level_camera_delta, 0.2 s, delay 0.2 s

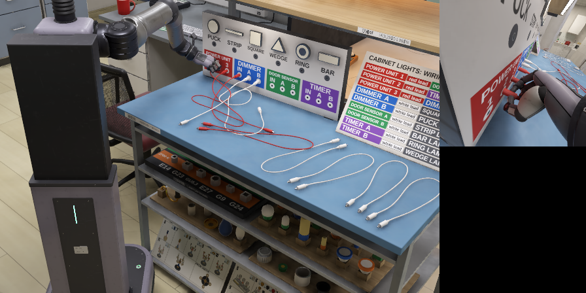R -6 893 2071, 45 82 37, 76 -14 -63, 0, tips 13 30 89, 15 49 92, 5 38 53, -9 36 47. Base. Camera 1796, 1 52 85, 100 -1 0

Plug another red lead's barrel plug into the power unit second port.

R500500501500500500514t502491502i499511499m500499509r500498508 B500500500
